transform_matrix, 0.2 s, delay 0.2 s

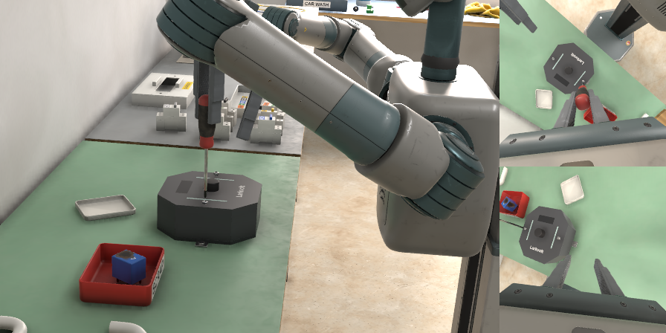R 417 -294 975, 24 33 -91, 15 -94 -31, 58. L 462 -24 1095, 0 0 -100, -72 70 0, 28. Base. Camera 276 1380 1512, 7 -94 -34, -99 -9 5
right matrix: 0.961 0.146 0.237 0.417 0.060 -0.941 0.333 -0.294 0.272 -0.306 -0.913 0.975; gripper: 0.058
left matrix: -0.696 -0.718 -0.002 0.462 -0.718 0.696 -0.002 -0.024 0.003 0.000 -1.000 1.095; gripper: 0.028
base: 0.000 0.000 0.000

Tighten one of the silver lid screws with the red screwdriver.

right matrix: 0.960 0.146 0.237 0.417 0.060 -0.941 0.333 -0.294 0.272 -0.306 -0.913 0.975
left matrix: 0.279 -0.960 -0.005 0.464 -0.960 -0.279 -0.002 -0.024 0.001 0.005 -1.000 1.095; gripper: 0.000
